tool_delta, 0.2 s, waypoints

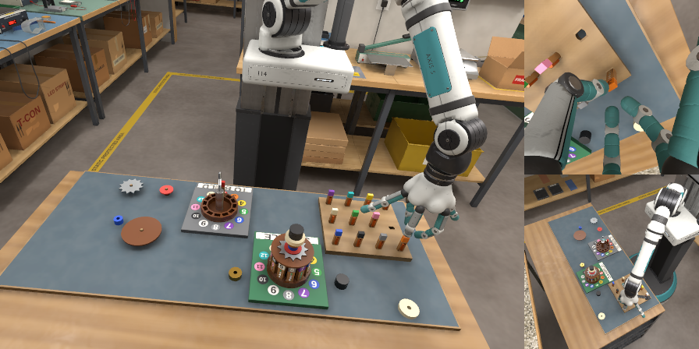R 402 533 535, 0 100 0, -5 0 -100, 23, tips 0 -19 146, 113 -37 129, 12 16 146, -11 16 146, -109 -35 133. Base. Camera 639, 5 60 80, 100 -8 0

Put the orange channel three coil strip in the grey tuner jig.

R500501507500500500501i500500500m500500500r499501500l497499497 B500500500
